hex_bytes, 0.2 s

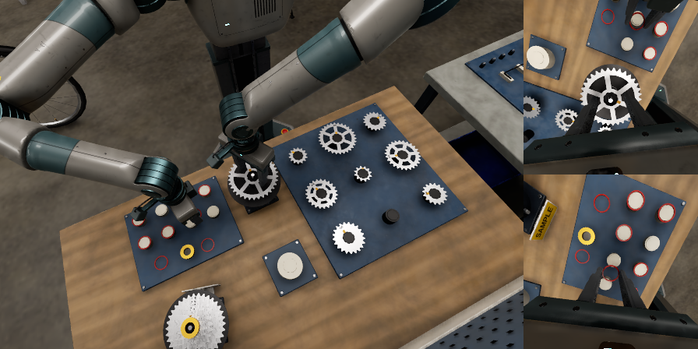R -245 738 227, 0 100 0, -58 0 81, 39. L -65 665 315, 1 100 -1, -82 1 58, 61. Base. Camera 799, -5 90 43, 100 6 0

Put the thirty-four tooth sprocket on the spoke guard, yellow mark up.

800800800800800800C5980080487F800800800D3B800800800
